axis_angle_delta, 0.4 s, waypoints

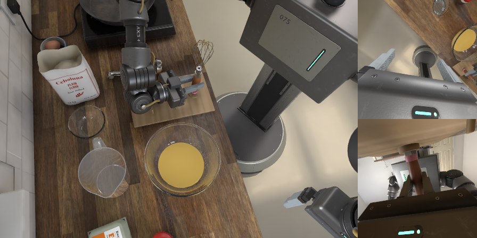R 380 -150 78, -93 33 -17, -33 -94 0, 23. L 558 298 292, 0 0 -100, 0 -100 0, 110. Base. Camera 765 116 800, -31 -27 -91, -72 70 4

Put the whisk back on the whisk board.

right position: 0.0 0.0 -0.3; rotation: -0.33 -0.71 -0.63 0.4; gripper: 0.0
left position: 0.0 0.0 0.0
base: 0.1 0.0 0.0
